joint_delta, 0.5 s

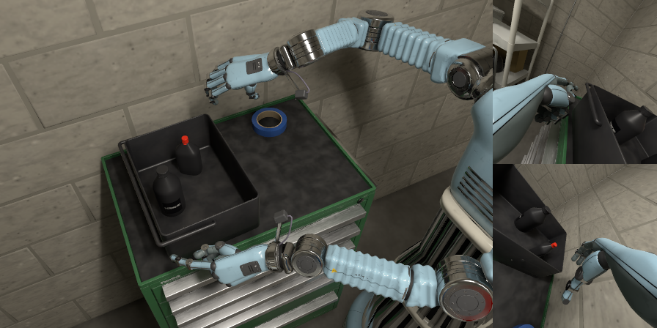R joints 3 79 11 116 38 -82 31, 455 -519 1197, -14 -40 -91, 94 -34 0, 89, tips 16 36 127, 25 142 128, 6 141 127, -12 142 122, -28 145 106. L joints 49 -3 -36 54 1 -23 105, 663 -221 1055, 9 -92 -38, -99 -14 10, 0, tips 34 -119 85, 32 -167 127, 6 -62 69, -9 -58 64, -21 -58 57. Torso joints 542. Camera 754 270 1897, -25 -61 -75, -91 41 -3

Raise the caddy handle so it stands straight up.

R500500499500500500500499t500500500i500500500m500500500r500501500l500500500 L552471460428438514613500t500500500i500500500m500500500r499499499l501500500
